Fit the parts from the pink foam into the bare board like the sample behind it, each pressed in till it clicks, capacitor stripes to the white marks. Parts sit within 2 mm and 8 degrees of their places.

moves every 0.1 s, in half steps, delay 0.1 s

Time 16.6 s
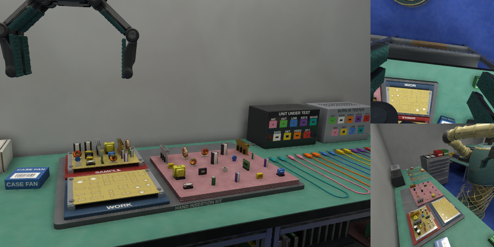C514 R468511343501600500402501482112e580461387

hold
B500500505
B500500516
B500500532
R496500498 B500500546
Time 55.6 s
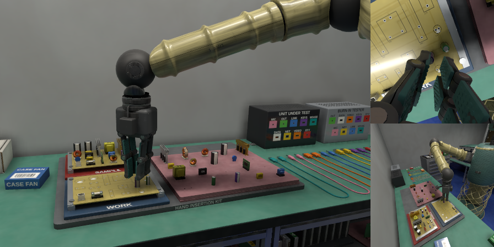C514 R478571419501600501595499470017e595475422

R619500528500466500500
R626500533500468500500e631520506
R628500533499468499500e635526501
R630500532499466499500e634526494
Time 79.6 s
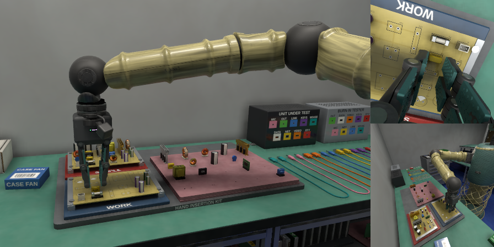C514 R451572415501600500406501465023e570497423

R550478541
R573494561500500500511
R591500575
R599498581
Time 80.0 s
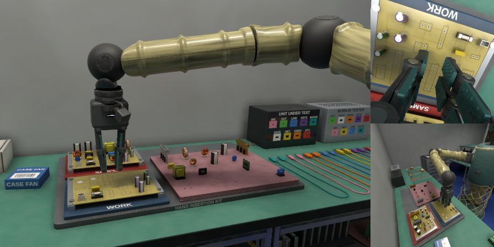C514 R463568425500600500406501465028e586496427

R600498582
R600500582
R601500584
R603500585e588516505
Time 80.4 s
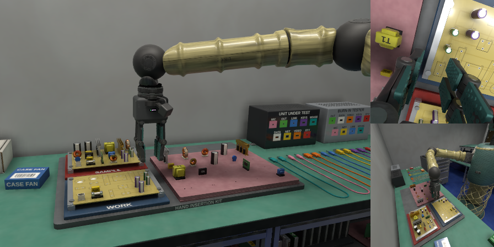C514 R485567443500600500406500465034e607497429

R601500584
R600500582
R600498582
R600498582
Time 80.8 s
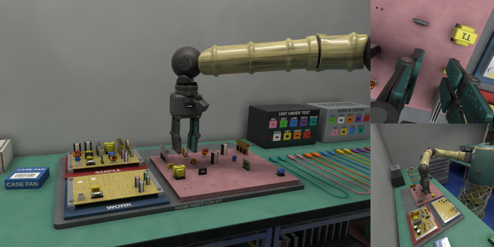C514 R508567462500600500406500465034e625500429

R601500584
R601500584
R600498582e556514490
R597498579e549516491
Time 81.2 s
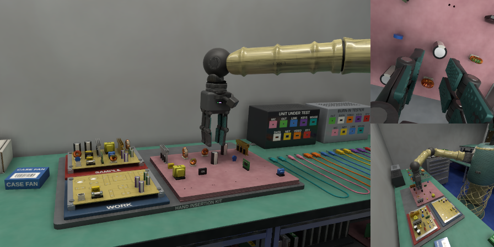C514 R530567481500600499406500465034e639502427

R591500575e543516491
R580500566
R558500547
R534500526
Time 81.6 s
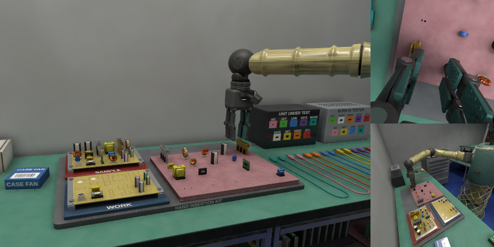C514 R549568496500600499406500465034e647505425

R514508509
R503514503
R499512499
hold
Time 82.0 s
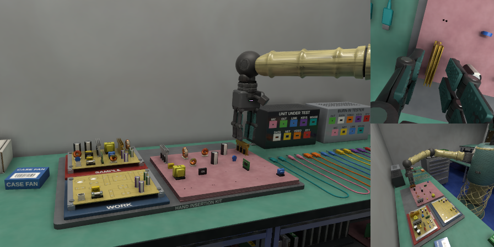C514 R552570499500600500406500465034e647506425

hold
hold
hold
hold
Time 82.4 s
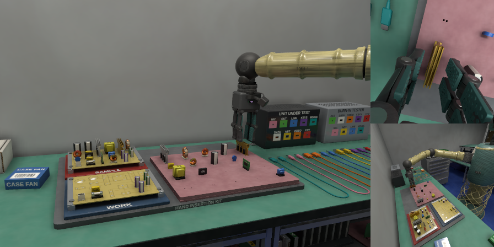C514 R552570499501600500406500465034e647506425

R497498500
hold
hold
R500498497
hold
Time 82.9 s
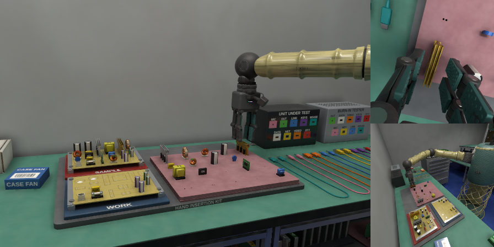C514 R552570499501600500406500465034e647506425

R499498499
R499508499500500500496
R499526499
R500528500500502500488
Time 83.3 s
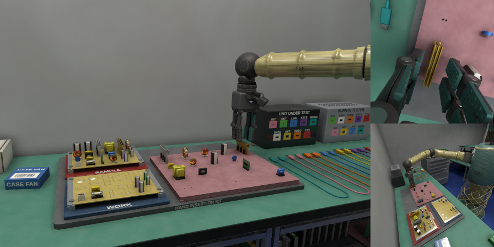C514 R552571499501600500406500465030e647507425

R500514500
R499502499
hold
R499498499500498500479
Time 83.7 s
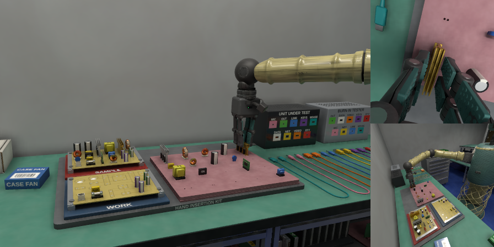C514 R552574499500600500406500466021e647507425

hold
hold
hold
hold
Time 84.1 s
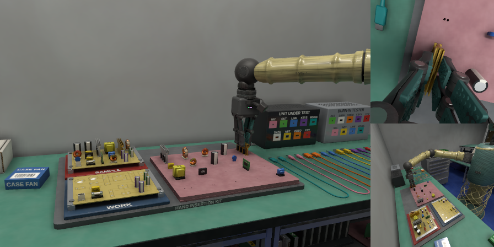C514 R552574499500600499406500465011e647507425

hold
R499476499
R497452497500504500500
R488434489500514500500
R473436479501528499500
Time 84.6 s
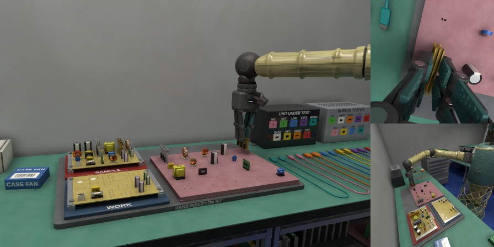C514 R551566498500600500405500469011e647504425

R450460462501552499500
R429486448499574499500
R420498440497582500500e455448500
R419498439499584501500e445408490
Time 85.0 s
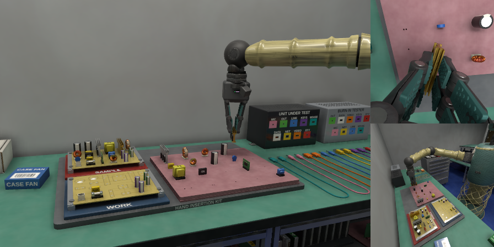C514 R537561488501600499402501518011e640496425

R420494437500586500500e439404485
R422496436500586500500e440432489
R421500439500586500500e447460494
R420500440500586500500
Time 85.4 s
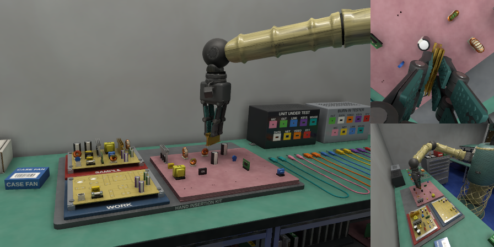C514 R520561474501600500433501574011e627480423

R419498439500586500500
R417496434500588500500
R417498434501588501500
R417500437500590503500
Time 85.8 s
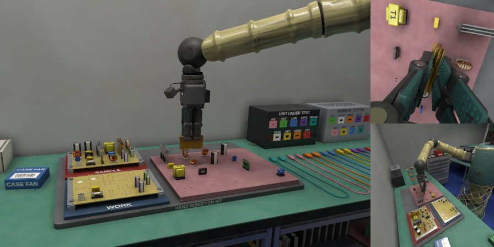C514 R502561461501600500493500600011e612473421

R416498436499590501500
R415498434500590500500
R413498433500592500500
R415498434500594500500
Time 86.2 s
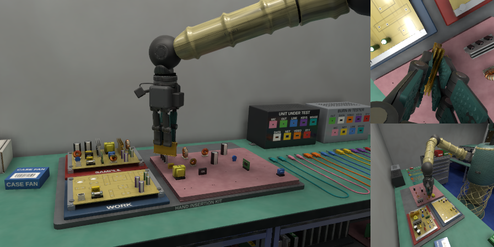C514 R484561446501600500558499581011e594465416

R423498440500586500500
R432500448501576501500e427466463
R457516466501552501500e449482476
R480532483500526500500e469502493
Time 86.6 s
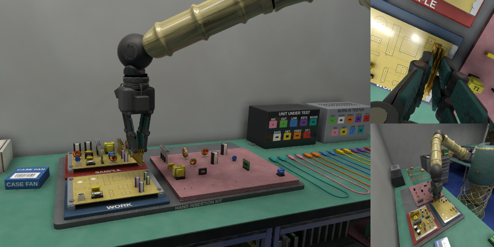C514 R470562435501600501592498539011e578459409

R493538495499510501500
R499534499
R500520497
hold
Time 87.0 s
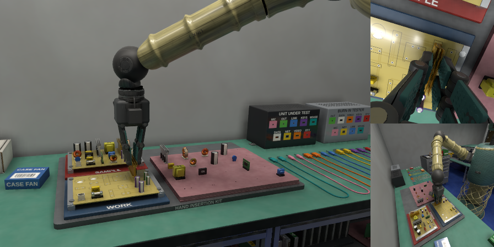C514 R469570435501600500594499535011e575462410

hold
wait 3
R500502500
R501506501
R501510501
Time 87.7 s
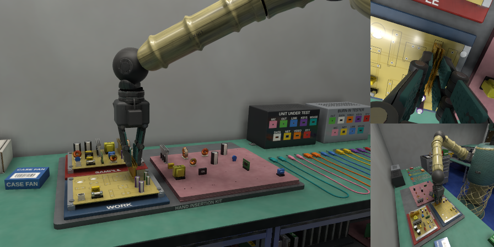C514 R469570435501600500594499535011e575462411

R500512500
R499512499
R499510499
hold
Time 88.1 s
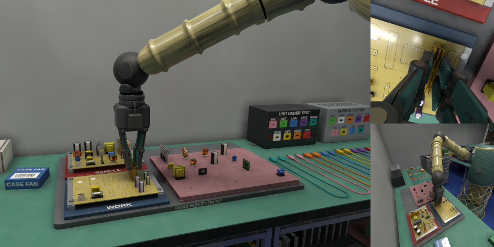C514 R469572435501600500594499535011e575463411

R500508500
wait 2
R500514500
R500520500
R500524500
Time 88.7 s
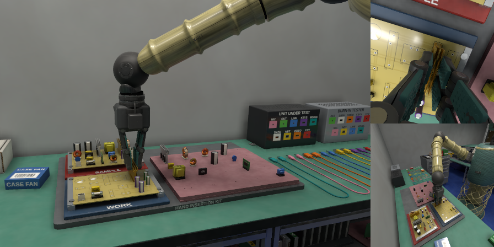C514 R469572435501600500594499535011e575463411

R500528500
hold
R500528500
hold
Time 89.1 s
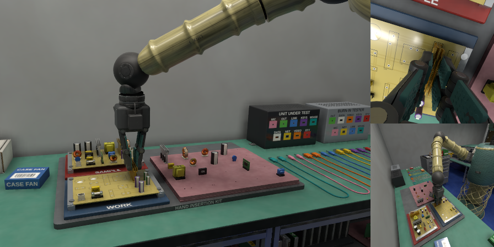C514 R469572435501600500594499535011e575463411

hold
R500514500
R500502500500500500510
R500500500500500500506
hold
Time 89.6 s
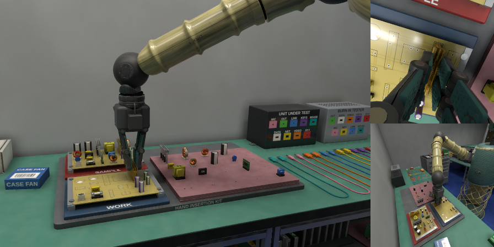C514 R469572435501600500594499535021e575463411

hold
R499496499
R499480499
R503466500500498500500
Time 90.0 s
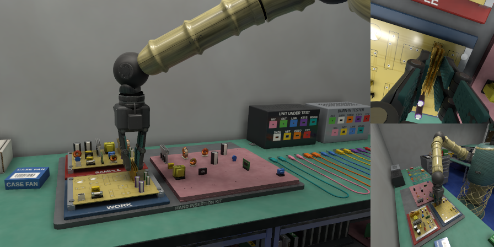C514 R469572435501600500594499535017e575462411

R511472509500486500500
R523486523500472500517
R547498547500454500500
R570500566500438500500
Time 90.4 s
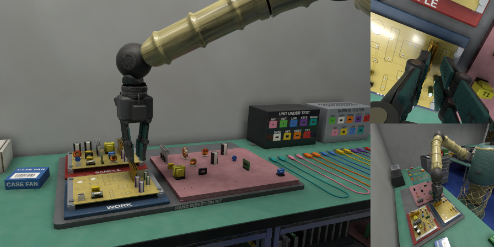C514 R472567439501600500587499549029e583463413

R586500581500432500500
R591500590500432500500
R595502595500430500500e584534525
R597500593501430499500e580534520
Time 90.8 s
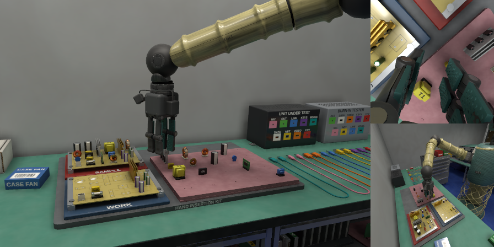C514 R491567457500600500552500586034e601471420

R595498592501430499500e575538519
R594500590501430499500e567538515
R587500586501430499500
R575502572500434500500
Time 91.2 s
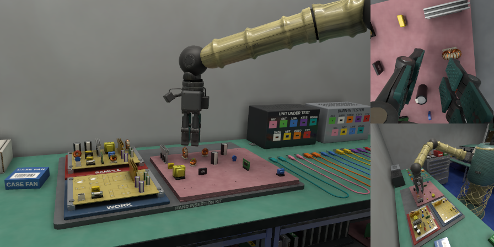C514 R512567478500600500501500600034e617480424

R552508550500446500500
R531518529501462499500
R512524513501480499500
R503526503
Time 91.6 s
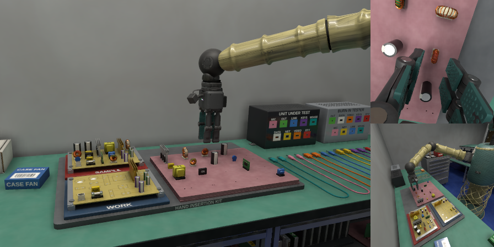C514 R522569487500600499468501595034e622484425

R499518499
hold
hold
hold
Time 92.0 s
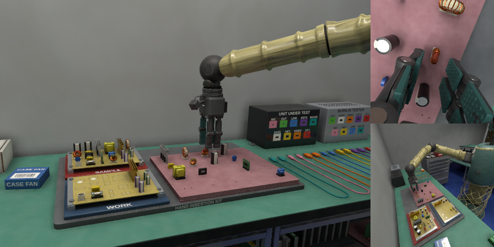C514 R523573488500600500465500594034e622486425

hold
R499518499500500500493
R499534499500500500484
R500528500
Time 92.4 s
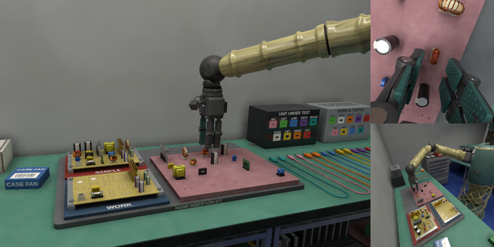C514 R523575488500600500465500594021e621487426

R500510500
hold
R500498497500500500482
R499500499
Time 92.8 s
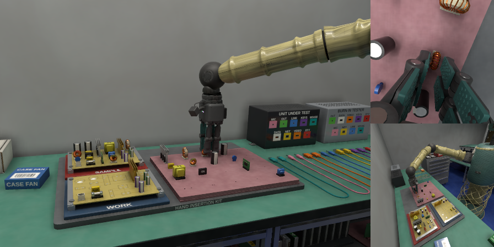C514 R523578488500600500465500594015e621488426

hold
hold
hold
hold
R499476499
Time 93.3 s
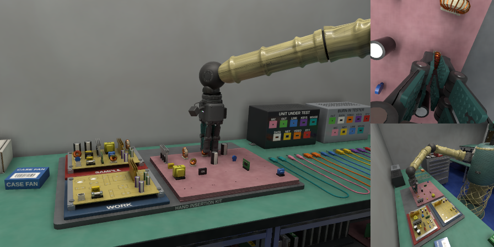C514 R523578488501600500465501594008e621488426

R497450497
R488426489
R474422477
R450444456
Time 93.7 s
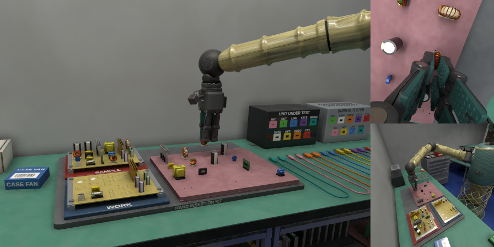C514 R520564486500600500465500594008e621482424

R430478436
R415496426
R410498420
R407498417500500500500
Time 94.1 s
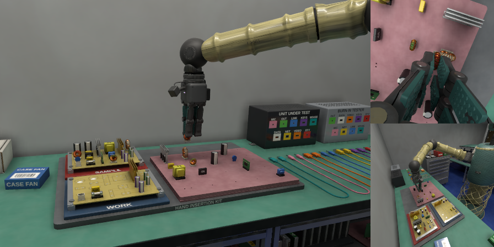C514 R503561470501600500465500594008e610477423

R407498417
R406500415
R407502417
R408500418
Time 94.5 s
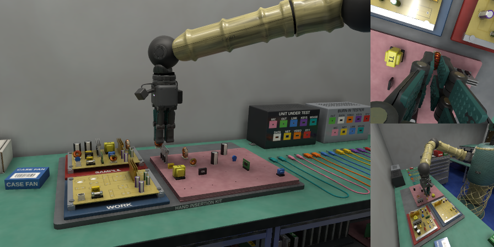C514 R482561452501600500465500594008e595474421

R408498418
R407498417
R407500420e416490475
R407504420e414492472
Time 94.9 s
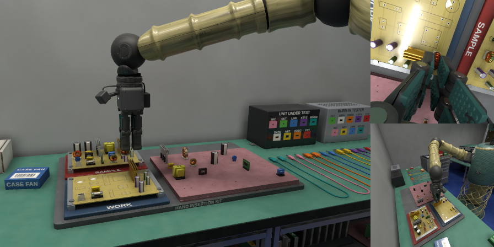C514 R462561434501600500465500594008e577472416

R411510421
R426532432
R445552450
R469550471
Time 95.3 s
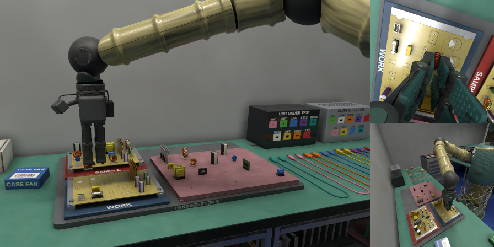C514 R446568419501600500465500594008e560475412

R487534488
R496516496
hold
hold
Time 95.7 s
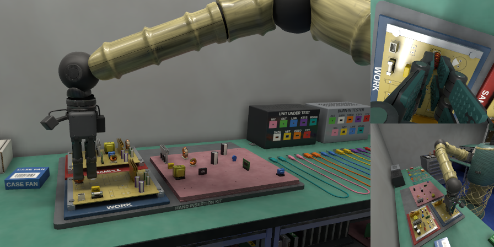C514 R444573418501600500465500594008e558477412

hold
hold
hold
R503500500
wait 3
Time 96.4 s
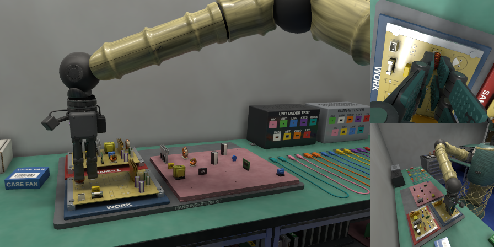C514 R444573418501600500465500594008e558477412

R500502500
R500506500
R500510500
R499512499
R500512497
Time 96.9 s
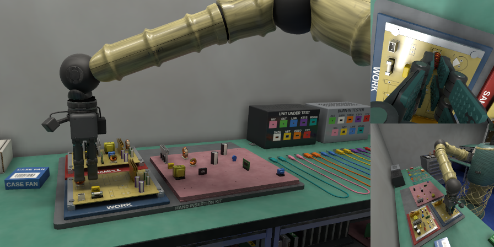C514 R444574418501600500465500594008e558478412

R501512499
hold
hold
R500504500
R500500500500500500510
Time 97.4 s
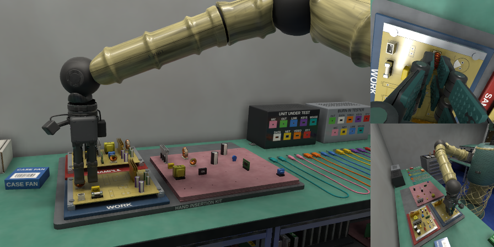C514 R444575418501600500465500594008e558479412

R500500500500500500506
hold
hold
R500494497
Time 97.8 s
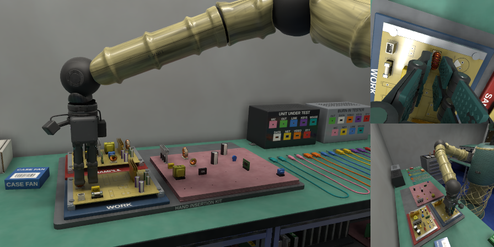C514 R444575418501600500465500594014e558479412

R501476499
R501458501
R511458509
R526470520500500500520
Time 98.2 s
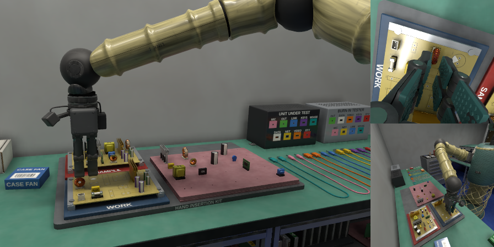C514 R445569418501600500465500594014e560475412

R552486540
R574496560
R591498572
R599500578e588496523
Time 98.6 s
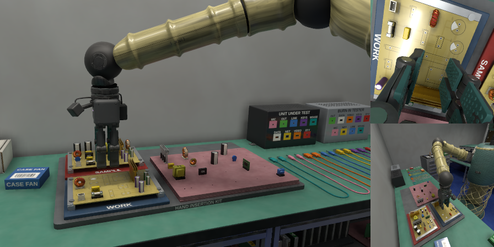C514 R460567430500600500465500594034e575475417

R602500581
R600498579
R603500580
R596504575
